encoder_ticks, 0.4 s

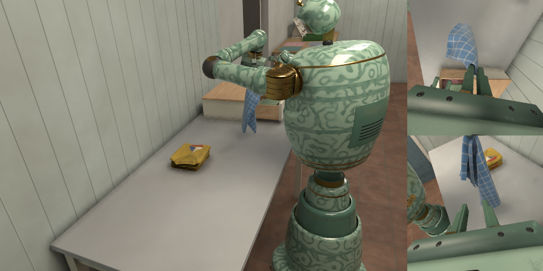R joints 68 34 -57 88 141 -92 -35, 480 -55 1048, -24 78 -57, 96 30 1, 30. L joints 101 24 -76 108 130 -132 -103, 465 74 1127, 29 5 -96, 76 59 26, 8. Torso joints 344. Base. Camera -762 970 1558, 81 -40 -43, -48 -87 -9
2826,2434,1401,3051,3655,1000,1650,30,3203,2317,1179,3280,3523,551,874,8,344,0,0,2048

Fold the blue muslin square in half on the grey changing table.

2831,2406,1393,3026,3663,983,1639,27,3202,2318,1180,3280,3523,552,873,5,344,0,0,2048
